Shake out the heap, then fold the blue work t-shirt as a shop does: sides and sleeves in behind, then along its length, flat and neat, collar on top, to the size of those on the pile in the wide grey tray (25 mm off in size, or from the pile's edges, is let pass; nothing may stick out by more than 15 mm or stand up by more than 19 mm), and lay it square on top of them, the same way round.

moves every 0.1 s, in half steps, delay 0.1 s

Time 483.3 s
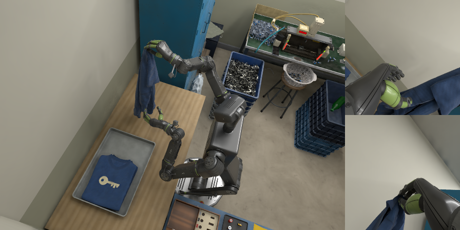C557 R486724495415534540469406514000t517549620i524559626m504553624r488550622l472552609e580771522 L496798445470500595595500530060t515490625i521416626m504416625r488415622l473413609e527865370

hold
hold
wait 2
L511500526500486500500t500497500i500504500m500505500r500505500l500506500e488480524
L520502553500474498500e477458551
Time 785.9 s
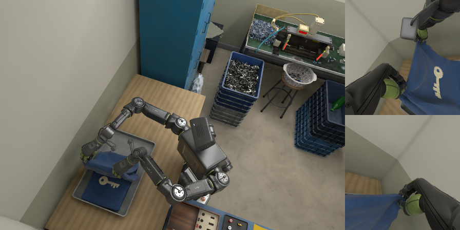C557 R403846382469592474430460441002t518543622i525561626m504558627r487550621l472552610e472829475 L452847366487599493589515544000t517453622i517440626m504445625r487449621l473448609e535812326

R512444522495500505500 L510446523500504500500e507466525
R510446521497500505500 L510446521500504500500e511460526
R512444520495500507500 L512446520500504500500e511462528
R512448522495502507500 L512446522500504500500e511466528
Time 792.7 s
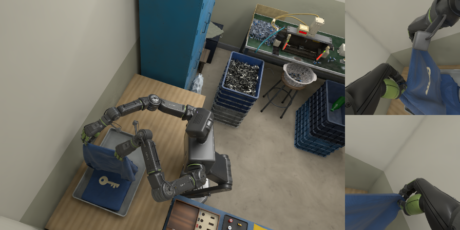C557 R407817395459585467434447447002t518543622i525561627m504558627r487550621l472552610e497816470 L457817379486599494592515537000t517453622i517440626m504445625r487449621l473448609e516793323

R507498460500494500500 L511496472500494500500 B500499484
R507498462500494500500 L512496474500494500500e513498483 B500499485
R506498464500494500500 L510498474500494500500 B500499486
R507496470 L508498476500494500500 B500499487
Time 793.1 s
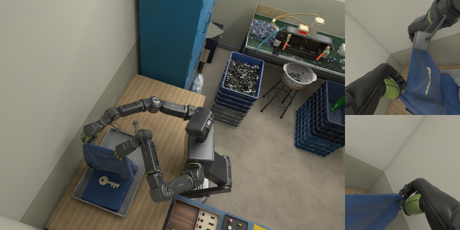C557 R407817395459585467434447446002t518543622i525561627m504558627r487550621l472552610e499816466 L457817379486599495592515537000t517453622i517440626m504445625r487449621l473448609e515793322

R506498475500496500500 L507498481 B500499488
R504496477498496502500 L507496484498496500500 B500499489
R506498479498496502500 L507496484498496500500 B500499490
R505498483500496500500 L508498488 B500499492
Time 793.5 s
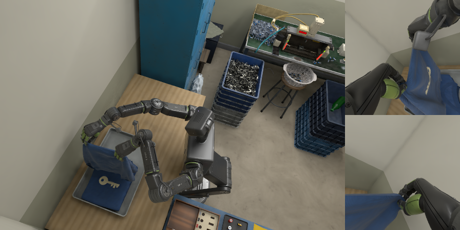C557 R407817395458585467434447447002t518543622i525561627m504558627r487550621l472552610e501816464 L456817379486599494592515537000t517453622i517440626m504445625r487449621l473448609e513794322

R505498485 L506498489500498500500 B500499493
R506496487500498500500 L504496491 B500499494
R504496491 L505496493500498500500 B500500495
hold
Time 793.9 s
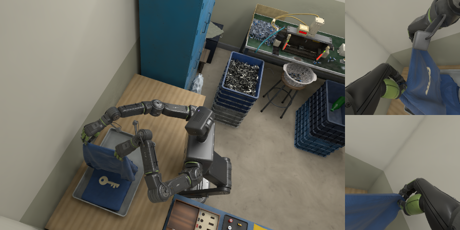C557 R407817395459585467434447447002t518543622i525561627m504558627r487550621l472552610e503816461 L456817379486599494592515537000t517453622i517440626m504445625r487449621l473448609e512794322

R506498499 L504498499 B500500498
R504496499
hold
hold
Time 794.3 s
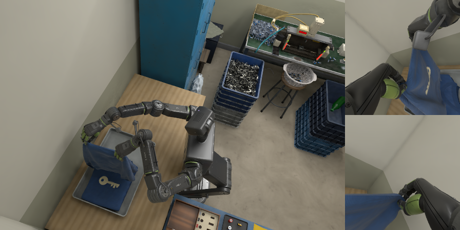C557 R407817395459585467434447447002t518543622i525561627m504558627r487550621l472552610e503816460 L456817379486599494592515536000t517453622i517440626m504445625r487449621l473448609e512794322

R505498503
hold
hold
hold
B499497500
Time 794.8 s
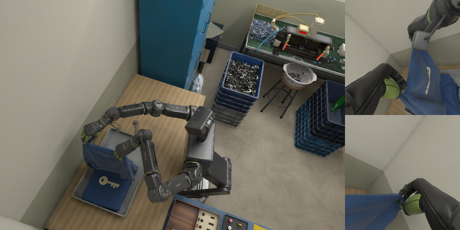C557 R407817395459585467434447447002t518543622i525561627m504558627r487550621l472552610e503816461 L456817379486599494592515536000t517453622i517440626m504445625r487449621l473448609e512794322

B495490500
R507496505 B490479500
B486468500
B482459500
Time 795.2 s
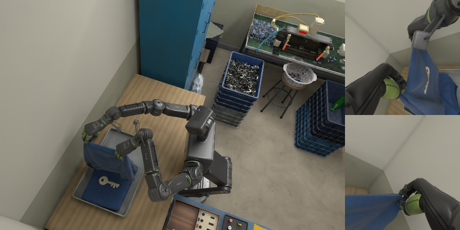C557 R410817400459585468433448447002t518543622i525561627m504558627r487550621l472552610e508816470 L459818384486599495592515536000t517453622i517440626m504445625r487449621l473448609e516794330

B478452500
B475446500
B473442500
B473441500
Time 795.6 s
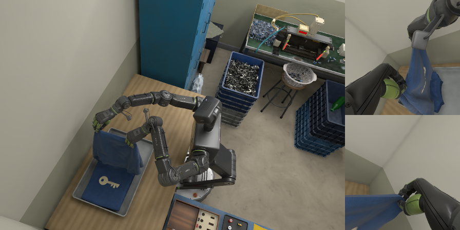C557 R423816421459585467434447447002t518543622i525561627m504558627r487550621l472552610e521816490 L473817405486599494592515536000t517453622i517440626m504445625r487449621l473448609e530794351

B473441499
B474443499
B475447500
B478451500
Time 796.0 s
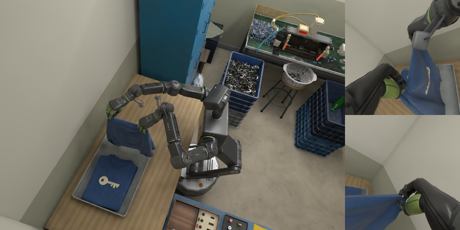C557 R439816445459585467434447447002t518543622i525561627m504558627r487550621l472552610e536816513 L488817429486599494592516536000t517453622i517440626m504445625r487449621l473448609e545795374

B481459500
B485468500
B490478500
B495489500
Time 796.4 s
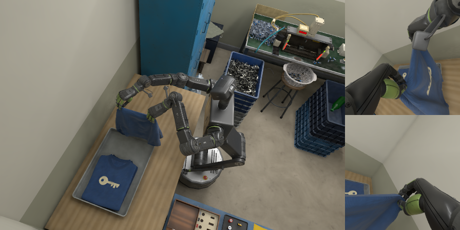C557 R449816461458585467434447447002t518543622i525561627m504558627r487550621l472552610e545816526 L498817445486599494592516536000t517453622i517440626m504445625r487449621l473448609e553795388

hold
hold
hold
hold
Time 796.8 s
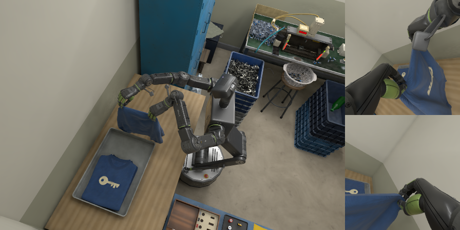C557 R449817461459585467433448447002t518543622i525561627m504558627r487550621l472552610e545816527 L498817445486599495592515536000t517453622i517440626m504445625r487449621l473448609e554795388

hold
hold
hold
hold
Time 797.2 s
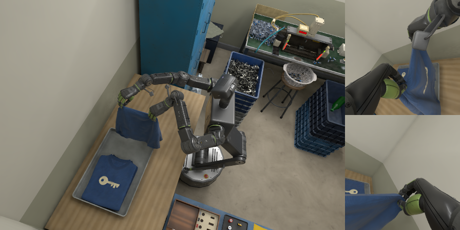C557 R449816462459585467434447447002t518543622i525561627m504558627r487550621l472552610e545816527 L499817446486599494592516536000t517453622i517440626m504445625r487449621l473448609e554794388

hold
hold
hold
hold
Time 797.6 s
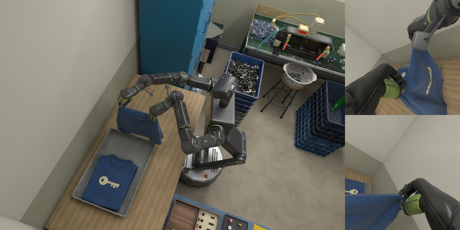C557 R449817461459585467434447447002t518543622i525561627m504558627r487550621l472552610e545816527 L498817446486599494592515536000t517453622i517440626m504445625r487449621l473448609e554795388

hold
hold
hold
hold
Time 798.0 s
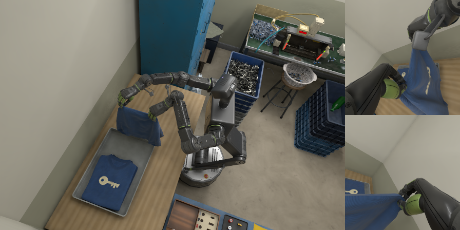C557 R449817462459585467434447447002t518543622i525561627m504558627r487550621l472552610e545816527 L499817446486599494592515536000t517453622i517440626m504445625r487449621l473448609e554794388

hold
hold
hold
hold
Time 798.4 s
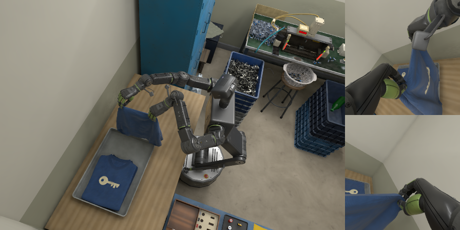C557 R449817462459585467434447447002t518543622i525561627m504558627r487550621l472552610e545816527 L499817446486599494592515536000t517453622i517440626m504445625r487449621l473448609e554794388

hold
hold
hold
hold
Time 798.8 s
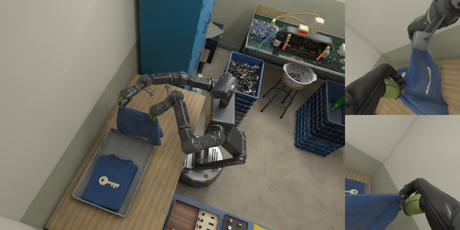C557 R449817462459585467434447447002t518543622i525561627m504558627r487550621l472552610e545816527 L499817446486599494592515536000t517453622i517440626m504445625r487449621l473448609e554794388

hold
hold
hold
hold
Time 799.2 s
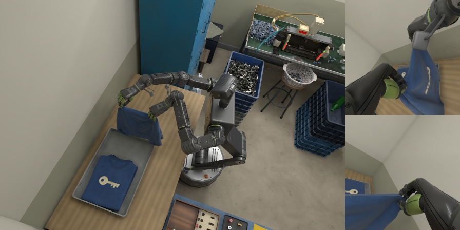C557 R449817462459585467434447447002t518543622i525561627m504558627r487550621l472552610e545816527 L499817446486599494592515536000t517453622i517440626m504445625r487449621l473448609e554794388

hold
hold
hold
hold
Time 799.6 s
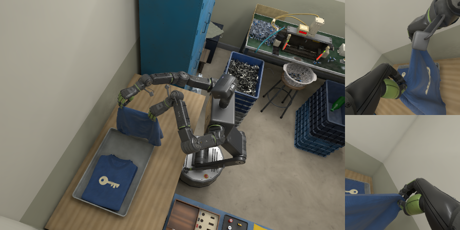C557 R449817462459585467434447447002t518543622i525561627m504558627r487550621l472552610e545816527 L499817446486599494592515536000t517453622i517440626m504445625r487449621l473448609e554794388

hold
hold
hold
hold
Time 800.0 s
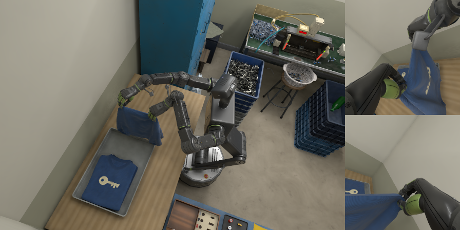C557 R449817462459585467434447447002t518543622i525561627m504558627r487550621l472552610e545816527 L499817446486599494592515536000t517453622i517440626m504445625r487449621l473448609e554794388

hold
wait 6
B500501500
B502509500
B504521500
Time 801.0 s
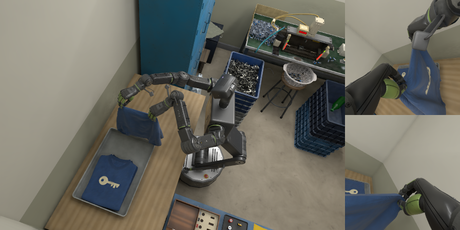C557 R449816461459585467434447447002t518543622i525561627m504558627r487550621l472552610e545816526 L499817445486599494592516536000t517453622i517440626m504445625r487449621l473448609e553795387

B505529500
B504527500
B503516500
hold
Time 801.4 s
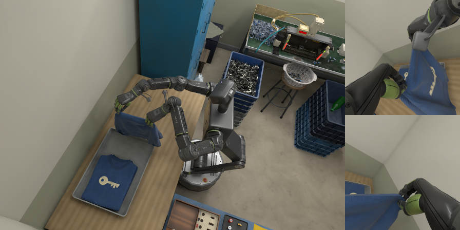C557 R445817447459585468433448446002t518543622i525561627m504558627r487550621l472552610e542816516 L494818432486599495592515537000t517453622i517440626m504445625r487449621l473448609e550795377

hold
hold
hold
hold
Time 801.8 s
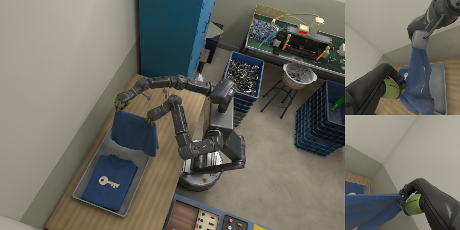C557 R446816453458585467433447448002t518543622i525561627m504558627r487550621l472552610e542816517 L495817437485599494592516536000t517453622i517440626m504445625r487449621l473448609e550794378

hold
hold
hold
hold
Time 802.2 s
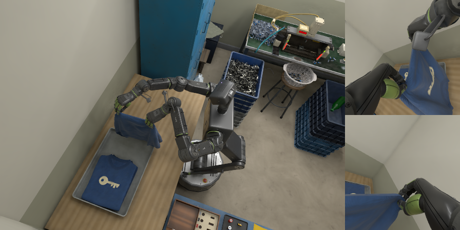C557 R446817450459585468434447447002t518543622i525561627m504558627r487550621l472552610e542816516 L495817434486599495592515536000t517453622i517440626m504445625r487449621l473448609e550795377

R505500505 L503500506
R506516499 L502514500e505500493
R506532497e494512523 L502530498e508498490
R504540501498498500500e493516528 L504536499e505502493
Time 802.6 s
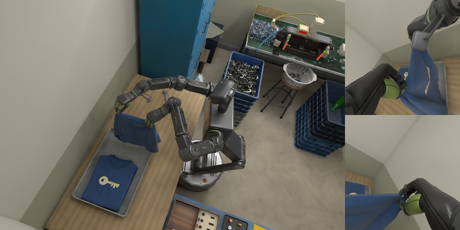C557 R446820450459585468433447447002t518543622i525561627m504558627r487550621l472552610e541818519 L495821435486599494592515536000t517453622i517440626m504445625r487449621l473448609e551794376

R505536507498498500500 L505536505
R510528523500500498500 L508526521500498500500
R515516536503502495500 L513516536
R518510544505502495500 L518512545500500498500
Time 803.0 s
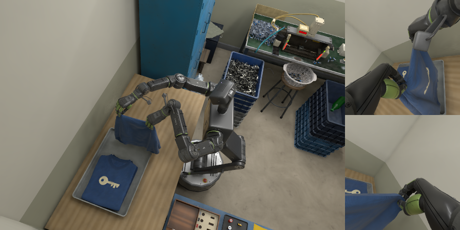C557 R447827454460586468433449447002t518543622i525561627m504558627r487550621l472552610e540820528 L496827438486599494592515537000t517453622i517440626m504445625r487449621l473448609e549795378

R520508543503502495500 L518510545
R518510542503502493500 L518510542502500498500
R518510542505502493500 L517512540
R518510542505502495500 L516512542502500498500
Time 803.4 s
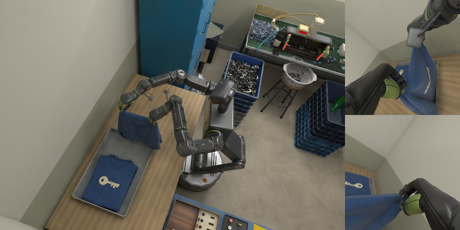C557 R450830463463588471430453446002t518543622i525561627m504558627r487550621l472552610e541820537 L499830447487599495592514537000t517453622i517440626m504445625r487449621l473448609e547793385

R515510540503502495500 L515510540e490490536
R511506526 L511504526500500498500e496490523
hold
hold
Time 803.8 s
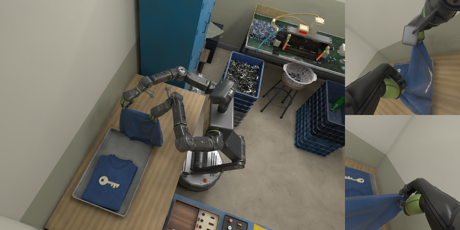C557 R452832469465590473428456446002t518543622i525561627m504558627r487550621l472552610e542820543 L501832453489599495592512537000t517453622i517440626m504445625r487449621l473448609e545792390

hold
hold
R502496502 L502498502
R503496504 L501498504
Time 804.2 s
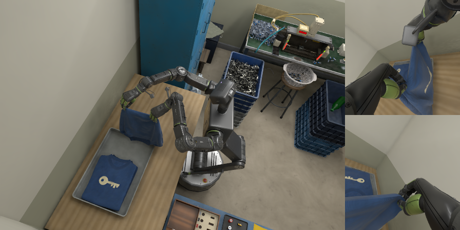C557 R452832469465590473428456446002t518543622i525561627m504558627r487550621l472552610e542820542 L501832453489599495592512537000t517453622i517440626m504445625r487449621l473448609e545792389

R503496504 L501498504
R503498504
hold
hold
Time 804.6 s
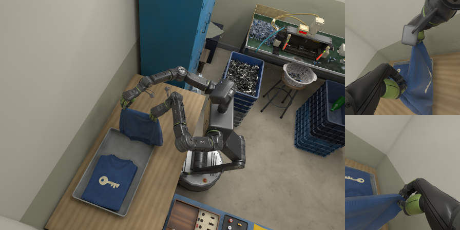C557 R452832469465590473428456446002t518543622i525561627m504558627r487550621l472552610e542820543 L501832453489599495592512537000t517453622i517440626m504445625r487449621l473448609e545792390

hold
hold
hold
hold
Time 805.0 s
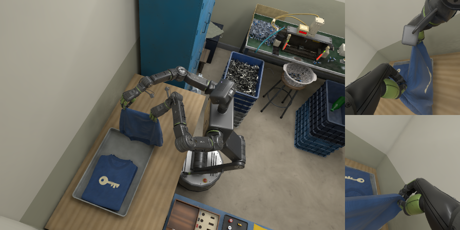C557 R452832469465590473428456446002t518543622i525561627m504558627r487550621l472552610e542820543 L501832453489599495592512537000t517453622i517440626m504445625r487449621l473448609e545792390

hold
hold
hold
hold
hold
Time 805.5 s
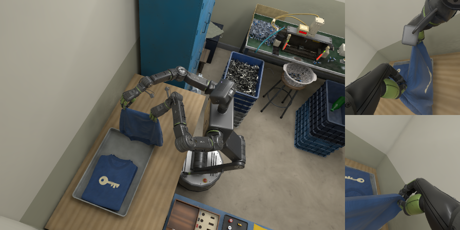C557 R452832469465590473428456446002t518543622i525561627m504558627r487550621l472552610e542820543 L501832453489599495592512537000t517453622i517440626m504445625r487449621l473448609e545792390

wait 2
R510508521505504493500 L510510523500502500500
R518520542508506488500 L518520544502504498500
R520524555508508488500 L522526555
R520526555508508486500 L522526557501502496500
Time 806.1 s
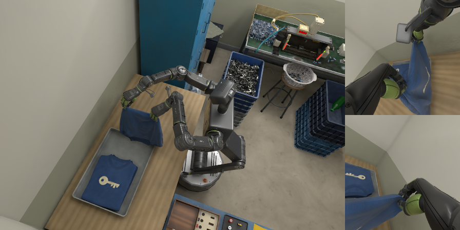C557 R454835475469592478424462447002t517543622i525561627m504558627r487550621l472552610e544820547 L503835459490599496593511536000t517454622i517440626m504445625r487449621l473448609e543792395

R521524551510508486500 L522524553501504496500
R521524547510508486500 L521526549
R518528544508508488500 L518528545502504498500e489502543
R518532542508508488500m500486494 L518532545502504498500e491504540
